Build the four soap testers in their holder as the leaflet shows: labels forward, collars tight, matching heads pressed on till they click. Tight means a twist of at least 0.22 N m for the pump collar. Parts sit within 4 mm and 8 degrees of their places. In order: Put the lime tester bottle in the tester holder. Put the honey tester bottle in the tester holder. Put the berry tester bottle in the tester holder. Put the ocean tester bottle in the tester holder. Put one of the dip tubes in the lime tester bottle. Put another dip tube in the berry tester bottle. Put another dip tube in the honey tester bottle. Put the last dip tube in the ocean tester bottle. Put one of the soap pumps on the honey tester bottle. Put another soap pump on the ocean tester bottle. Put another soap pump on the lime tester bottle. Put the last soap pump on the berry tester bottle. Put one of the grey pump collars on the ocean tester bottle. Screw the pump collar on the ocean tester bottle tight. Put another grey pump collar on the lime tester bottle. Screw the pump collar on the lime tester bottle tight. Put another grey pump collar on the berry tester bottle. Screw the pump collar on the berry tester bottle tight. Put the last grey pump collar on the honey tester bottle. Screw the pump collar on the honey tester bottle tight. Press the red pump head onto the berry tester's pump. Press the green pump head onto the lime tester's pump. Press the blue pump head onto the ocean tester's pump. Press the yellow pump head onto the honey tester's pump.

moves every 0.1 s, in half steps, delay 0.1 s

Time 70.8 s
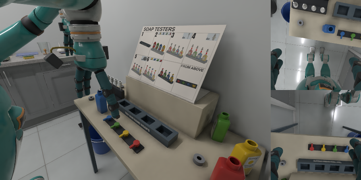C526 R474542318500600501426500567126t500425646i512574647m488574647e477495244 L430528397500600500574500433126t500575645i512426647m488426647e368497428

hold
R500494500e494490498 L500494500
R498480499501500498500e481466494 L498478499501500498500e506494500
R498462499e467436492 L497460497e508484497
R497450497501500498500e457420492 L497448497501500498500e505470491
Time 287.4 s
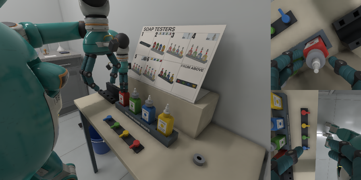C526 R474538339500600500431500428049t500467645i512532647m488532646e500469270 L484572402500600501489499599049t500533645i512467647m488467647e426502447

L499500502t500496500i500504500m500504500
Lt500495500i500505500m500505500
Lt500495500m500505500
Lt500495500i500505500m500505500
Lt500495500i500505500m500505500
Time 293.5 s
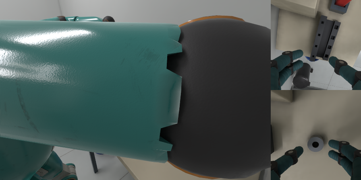C526 R556596320500600500577500436049t500467645i512532647m488532646e510511267 L462552450500600500440500420050t500534645i512467646m488467647e389494464

hold
hold
R500504503
R502508504
R500512503e501502511
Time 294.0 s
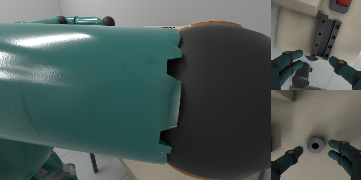C526 R556597320500600500578500437049t500467645i512532647m488532646e510512267 L461552450500600500441500419050t500534645i512467646m488467647e388494464

R499514502e501502508
R500516503
R498522499
R501510498
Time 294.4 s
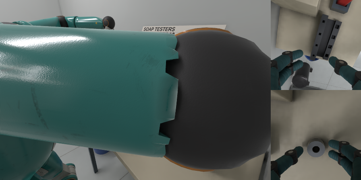C526 R556600321500600500578500437049t500467645i512532647m488532646e510513269 L461553450500600500441500419050t500534645i512467646m488467647e388494464

R500502500
hold
hold
Rt500504500i500496500m500496500
Rt500505500i500495500m500495500
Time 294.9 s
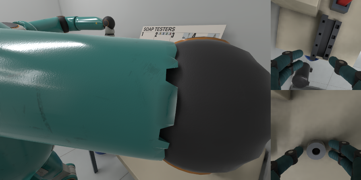C526 R556601321500600500578500437049t500467645i512532647m488532646e510514269 L461552450500600500441500419050t500534645i512467646m488467647e388494464

Rt500505500i500495500
Rt500505500i500495500m500495500
Rt500505500i500495500m500495500
Rt500505500i500495500
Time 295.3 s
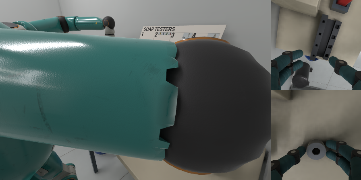C526 R556601321500600500578500437037t500472646i512527647m488527646e510514269 L461552450500600500441500419050t500534645i512467646m488467647e388494464

Rt500505500i500495500m500496500
Rt500505500i500495500m500496500
R500496500t500501500i500495500m500501500
R500478500t500505498i500497499m500497499
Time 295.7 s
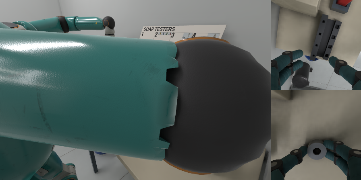C526 R556601321500600500578500437030t500476646i512523647m488524647e510514269 L461552450500600500441500419050t500534645i512467646m488467647e388494464

R502452501t500515495i500490497m500489497
R500424503t500523490i500484493m500482494
R496406505t500518493i500486495m500486496
R493412508t500518493i500486495m500485495
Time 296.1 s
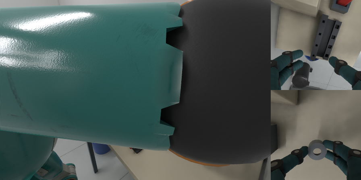C526 R556588321501600500578500437026t500479645i512521646m488523646e510508267 L461552450500600500441500419050t500534645i512467646m488467647e388494464

R488432514499496502500i500486495m500484495
R479452524499470502500t500519493i500484495m500483495
R470458535502444501500t500520492
R455450549502428501500
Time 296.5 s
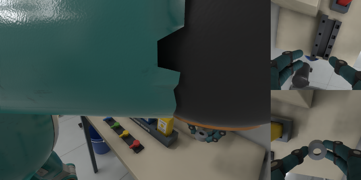C526 R552574325500600500587500450026t500479645i512521646m488523646e509501265 L461552450500600500441500419050t500534645i512467646m488467647e388494464

R442436564499420502500t500521491i500483494m500482494e500466524
R434430573499420502500t500522491i500482494m500481494e500462534
R436434571499422502500t500524490i500481493m500479493
R446450559502424501500
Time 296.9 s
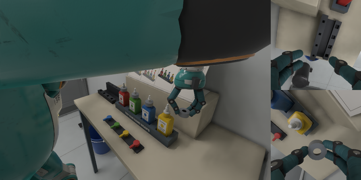C526 R539560339500600500600500508026t500479645i512521646m488523646e509494270 L461552450500600500441500419050t500534645i512467646m488467647e388494464

R459474544500426503500t500524489
R475492529500440503500
R487502515500456500500
R495508506500466500500
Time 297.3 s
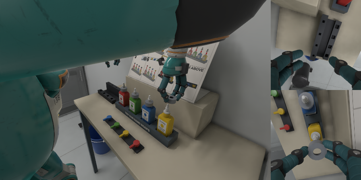C526 R531555347500600500586500552026t500479645i512520646m488523646e510492276 L461552450500600500441500419050t500534645i512467646m488467647e388494464

R497512503502470501500
R499510502500482500500
R500504500500494500500
hold
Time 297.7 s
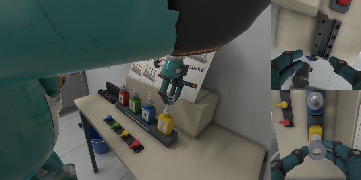C526 R531557348500600500572500569026t500479645i512521646m488523646e510494276 L461552450500600500441500419050t500534645i512467646m488467647e388494464

hold
R495504503
R490510505501500498500
R493516502
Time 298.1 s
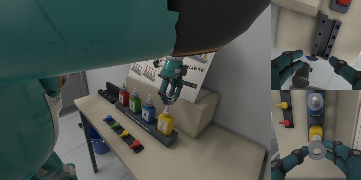C526 R530558349500600500572500569026t500479645i512521646m488523646e510494277 L461552450500600500441500419050t500534645i512467646m488467647e388494464

R498518499500500497500
R500526500
R499534502
R500534500
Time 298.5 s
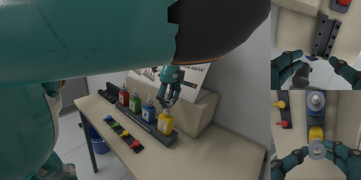C526 R529563349502600500572499569026t500479645i512521646m488523646e510496276 L461552450500600500441500419050t500534645i512467646m488467647e388494464

R500530500e502506501
R500520500
R500512500
hold
